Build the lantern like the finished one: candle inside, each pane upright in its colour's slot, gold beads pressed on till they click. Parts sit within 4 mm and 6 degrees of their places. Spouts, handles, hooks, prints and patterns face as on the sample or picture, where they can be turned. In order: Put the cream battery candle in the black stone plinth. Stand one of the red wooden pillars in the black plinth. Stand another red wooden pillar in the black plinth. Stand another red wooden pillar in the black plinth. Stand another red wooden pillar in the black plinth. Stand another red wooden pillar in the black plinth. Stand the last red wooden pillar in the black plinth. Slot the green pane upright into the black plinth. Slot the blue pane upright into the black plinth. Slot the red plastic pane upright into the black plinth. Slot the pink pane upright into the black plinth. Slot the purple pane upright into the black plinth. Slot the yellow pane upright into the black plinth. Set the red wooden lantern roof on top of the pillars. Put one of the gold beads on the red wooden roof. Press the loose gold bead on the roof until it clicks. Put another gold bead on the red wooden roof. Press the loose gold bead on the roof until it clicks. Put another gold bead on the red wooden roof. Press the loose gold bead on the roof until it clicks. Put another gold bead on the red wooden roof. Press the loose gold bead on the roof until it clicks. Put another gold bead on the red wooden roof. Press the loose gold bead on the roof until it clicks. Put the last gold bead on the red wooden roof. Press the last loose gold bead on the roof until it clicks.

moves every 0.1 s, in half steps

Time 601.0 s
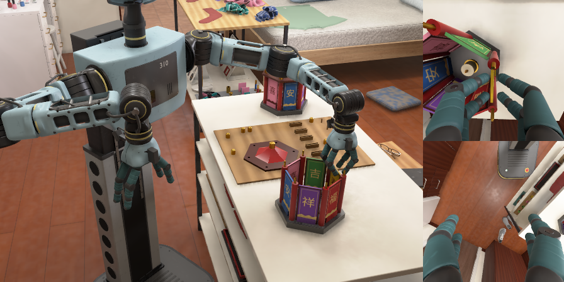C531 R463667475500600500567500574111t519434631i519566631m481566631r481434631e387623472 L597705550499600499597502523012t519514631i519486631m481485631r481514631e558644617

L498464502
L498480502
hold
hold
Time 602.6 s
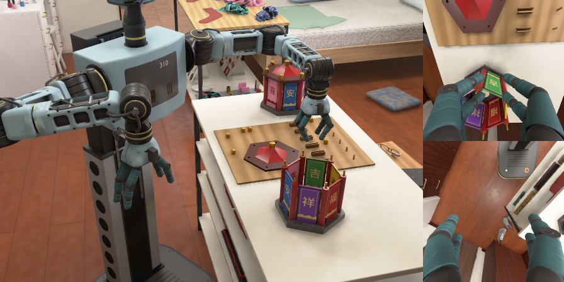C531 R463667475500600500567500574111t519434631i519566631m481566631r481434631e387623472 L582692578500600499599500517030t519523631i519477631m481477631r481523631e553639652

L430550621502506502500
L432560619502506502500
L433570615502508502500
L435576611
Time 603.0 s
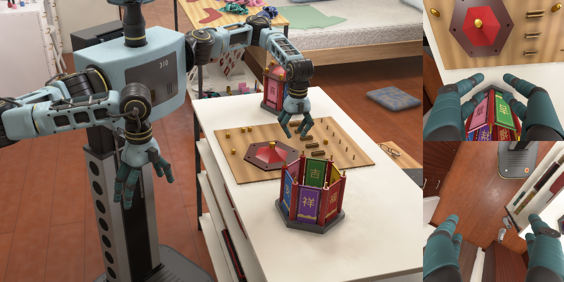C531 R463667475500600500567500574111t519434631i519566631m481566631r481434631e387623472 L570702599500600500599500513030t519523631i519477631m481477631r481523631e541636669

L437578607500508502500
L441580601500506500500e429472557
L450574584500506500500e444480541
L461564566
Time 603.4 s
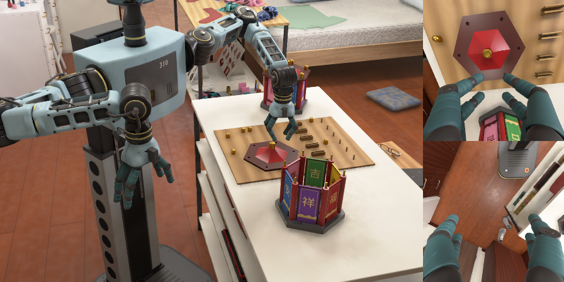C531 R463667475500600500567500574111t519434631i519566631m481566631r481434631e387622472 L561714615500600500600500509030t519523631i519477631m481477631r481523631e529631679

L472550543
L483536525
L493524512
L496514506
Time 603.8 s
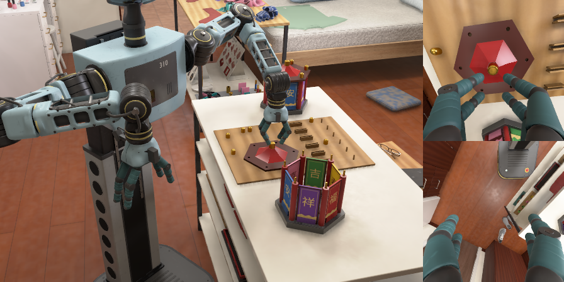C531 R463667475500600500567500574111t519434631i519566631m481566631r481434631e387623472 L558721620500600500600500508030t519523631i519477631m481477631r481523631e527630681

hold
hold
L498500500
hold
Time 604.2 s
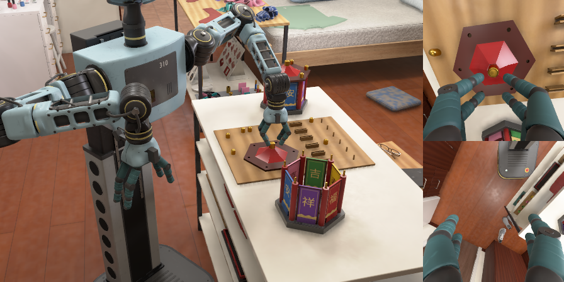C531 R463667475500600500567500574111t519434631i519566631m481566631r481434631e387623472 L557722621500600500600500508030t519523631i519477631m481477631r481523631e527630681

hold
hold
hold
hold
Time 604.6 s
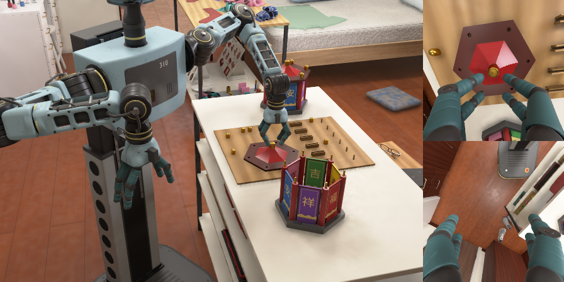C531 R463667475500600500567500574111t519434631i519566631m481566631r481434631e387623472 L557722621500600500600500508030t519523631i519477631m481477631r481523631e527630681

L500498498
hold
hold
L498500500
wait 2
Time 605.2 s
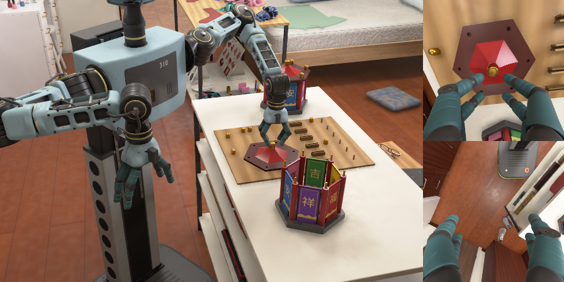C531 R463667475500600500567500574111t519434631i519566631m481566631r481434631e387623472 L558722620500600500600500508030t519523631i519477631m481477631r481523631e527630680

L496514504
L496528506
L496534506
L496532504
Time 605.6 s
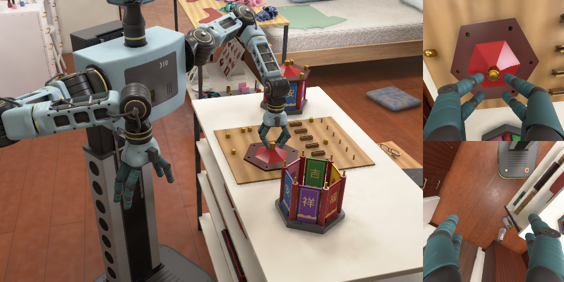C531 R463667475500600500567500574111t519434631i519566631m481566631r481434631e387623472 L557726621500600500600500508030t519523631i519477631m481477631r481523631e529631680

L498524502
L498516500
L498508500
hold
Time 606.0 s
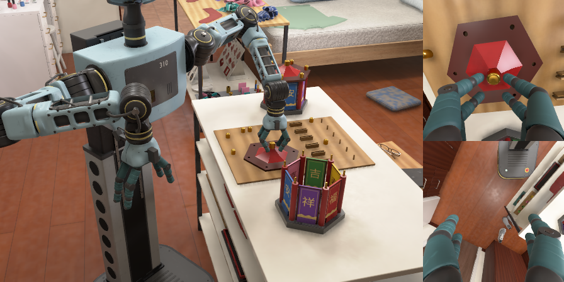C531 R463667475500600500567500574111t519434631i519566631m481566631r481434631e387623472 L557729621500600500600500508030t519523631i519477631m481477631r481523631e530632679

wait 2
Lt500496500i500505500m500505500r500495500
L498502502
Lt500496500i500505500r500495500
Lt500496500i500505500m500505500r500495500
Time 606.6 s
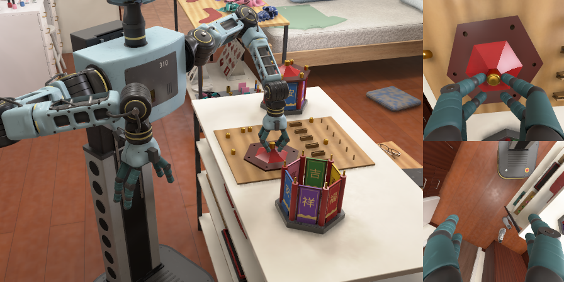C531 R463667475500600500567500574111t519434631i519566631m481566631r481434631e387623472 L557729621500600500600500508023t519519631i519481631m481481631r481519631e530632679

Lt500496500i500505500m500505500r500495500
Lt500496500i500505500r500495500
Lt500501500i500501500m500505500r500495500
Lm500505500r500495500
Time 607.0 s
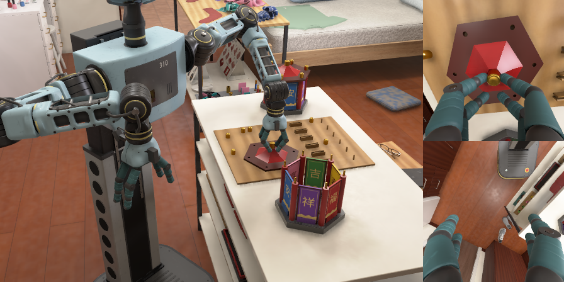C531 R463667475500600500567500574111t519434631i519566631m481566631r481434631e387623472 L557729621500600500600500508018t519517631i519483632m481485631r481514631e530632679

Li500500499m500505500r500495500
Lm500505500r500495500
Lm500505500r500495500
Lm500505500r500495500
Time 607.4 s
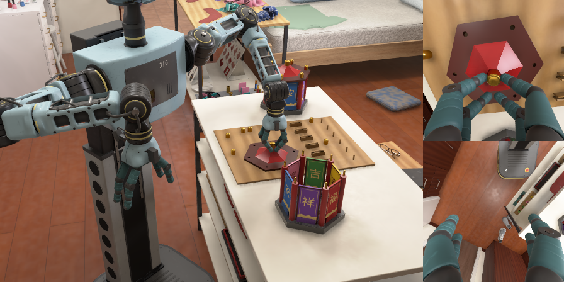C531 R463667475500600500567500574111t519434631i519566631m481566631r481434631e387623472 L557730621500600500600500508020t519519631i519482631m481491631r481509631e530632679

Lm500505500r500496500
Lt500495498i500509497m500507496r500493496
Lt500485495i500523490m500520488r500479488
Lt500477489i500535480m500531477r500468476
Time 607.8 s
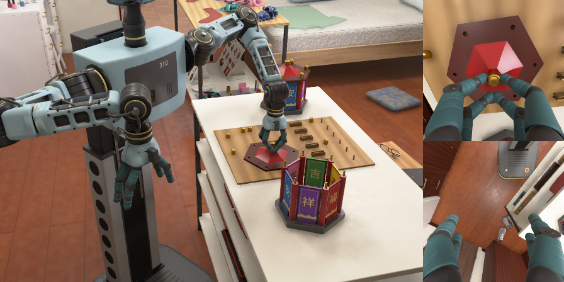C531 R463667475500600500567500574111t519434631i519566631m481566631r481434631e387623472 L557730621500600500600500508015t519516630i519485631m481495630r481505630e530632679

Lt500476488i500536477m500533475r500467474
L498494500i500536477r500467474
L498474500r500467475
L498446500
L498412500
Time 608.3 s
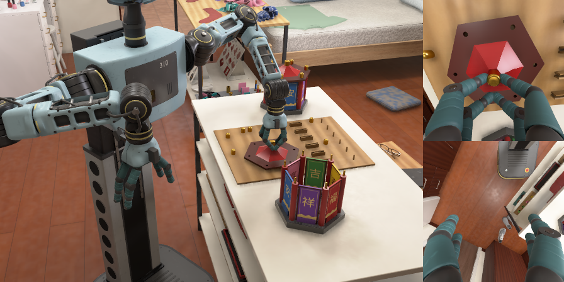C531 R463667475500600500567500574111t519434631i519566631m481566631r481434631e387623472 L557728621500600500600500508014t519515630i519485630m481495630r481504630e529631680

L498382500e453484524
L498364498500502500500
L498358494500506500500
L503360478500512502500
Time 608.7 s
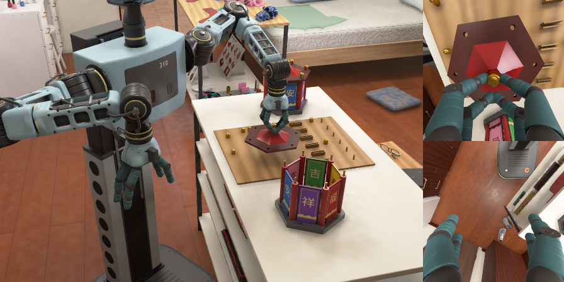C531 R463667475500600500567500574111t519434631i519566631m481566631r481434631e387623472 L557707621501600500600499508014t519515630i519485630m481495630r481504630e521628684

L508370454500520502500
L516390423500524502500
L523414397500526500500
L528440377500526500500
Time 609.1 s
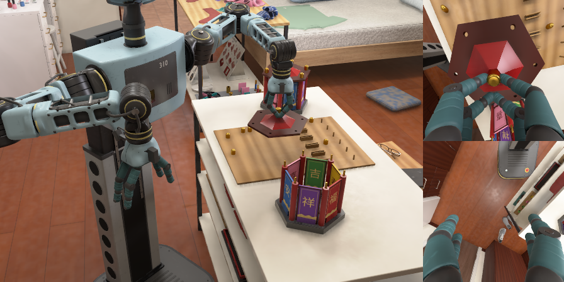C531 R463667475500600500567500574111t519434631i519566631m481566631r481434631e387623472 L560689611500600500600500496014t519515630i519485630m481495630r481504630e528630680

L530460364500526500500
L529474358500526500500
L527480357500526500500e602536373
L529484356498526498500e586524368
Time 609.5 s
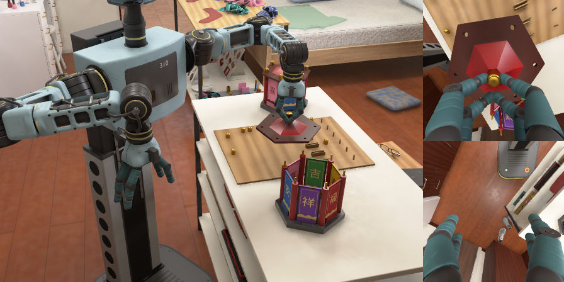C531 R463667475500600500567500574111t519434631i519566631m481566631r481434631e387623472 L565684589499600501598501482014t519515630i519485630m481495630r481504630e546636663

L529484356498526498500e572518360
L529486356498526498500
L529486356498526498500
L529490358500526498500
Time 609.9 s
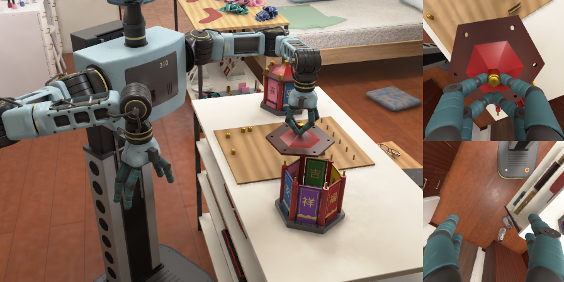C531 R463667475500600500567500574111t519434631i519566631m481566631r481434631e387623472 L570682567499600500595501468014t519515630i519485630m481495630r481504630e557639641

L530492364498524498500
L524498381498518498500
L519504403
L515510435
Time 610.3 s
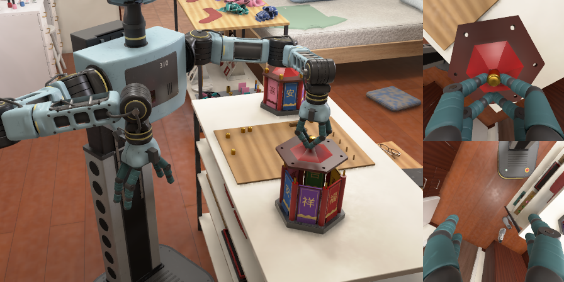C531 R463667475500600500567500574111t519434631i519566631m481566631r481434631e387623472 L574681548498600500591502459014t519515630i519485630m481495630r481504630e559640620

L510514461
L505514484
L502510496500500498500
hold
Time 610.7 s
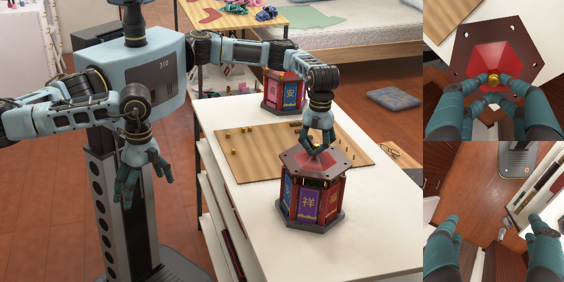C531 R463667475500600500567500574111t519434631i519566631m481566631r481434631e387623472 L576684541499600500591501458014t519515630i519485630m481495630r481504630e559640615

hold
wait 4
L498498504
hold
hold
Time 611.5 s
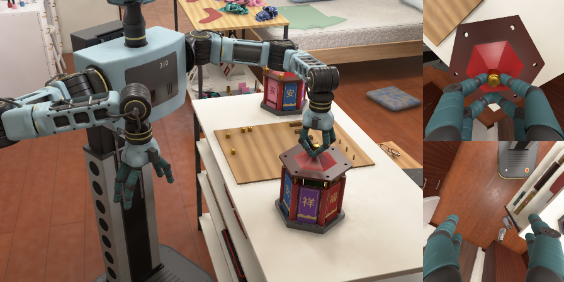C531 R463667475500600500567500574111t519434631i519566631m481566631r481434631e387623472 L576684542500600500591500458014t519515630i519485630m481495630r481504630e559640616

hold
L500498502
L500502502500502502500
L500506502502502504500
L500510502
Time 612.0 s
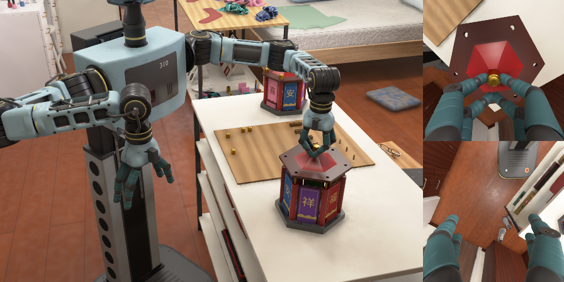C531 R463667475500600500567500574111t519434631i519566631m481566631r481434631e387623472 L576685542498600500590502457014t519515630i519485630m481495630r481504630e559641615

L500510502
L498512502
L498512504
L498512504
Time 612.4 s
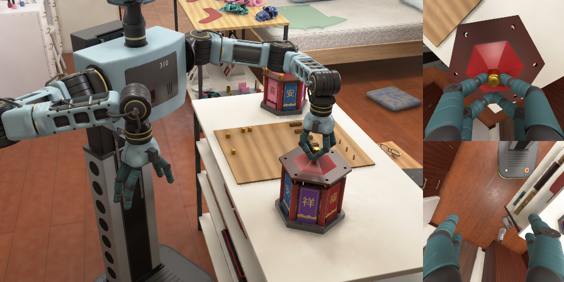C531 R463667475500600500567500574111t519434631i519566631m481566631r481434631e387623472 L576687542498600501590502457014t519515630i519485630m481495630r481504630e559641615

L498512504
L498514502
L498514502
L498514502
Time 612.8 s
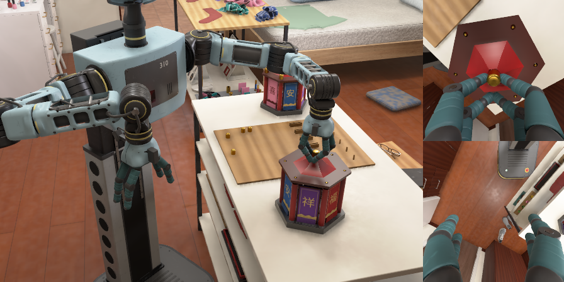C531 R463667475500600500567500574111t519434631i519566631m481566631r481434631e387623472 L576689542498600501590502457014t519515630i519485630m481495630r481504630e559642615

L498512502
L498512502
L498512502
L498510502t500478489i500537476
